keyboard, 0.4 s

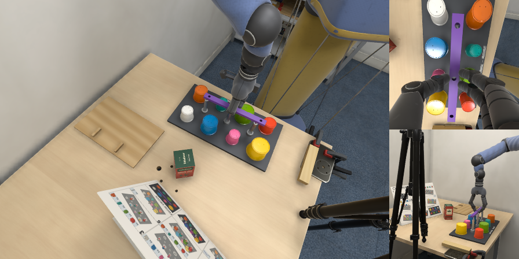R 200 634 467, 2 100 3, 48 -4 88, 17, tips 0 -20 176, 15 19 178, -15 19 178. Base. Camera 783, 6 87 49, 100 -7 0

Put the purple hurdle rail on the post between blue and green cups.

> a5 w9 i1 x15
